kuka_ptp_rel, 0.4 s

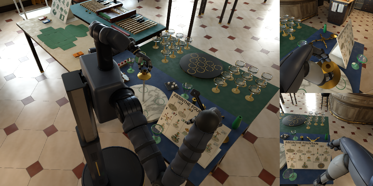R joints 1 68 58 119 107 -106 38, 330 -392 521, -1 50 -87, 100 0 -1, 96, tips 15 -12 123, 21 106 124, 4 106 125, -13 107 122, -28 104 102. L joints -3 54 12 127 98 -75 18, 369 214 324, -31 -60 -74, -89 45 1, 27, tips 15 -26 124, 25 -66 125, 7 -68 125, -10 -43 56, -22 -42 51. Torso joints 779. Base. Camera -144 -769 1193, 31 64 -70, 91 -42 2

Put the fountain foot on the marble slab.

L: PTP_REL {A1 -3.66, A2 -2.57, A3 -1.50, A4 -1.72, A5 -2.97, A6 1.81, A7 -4.81}
L: GRIP(11.9)
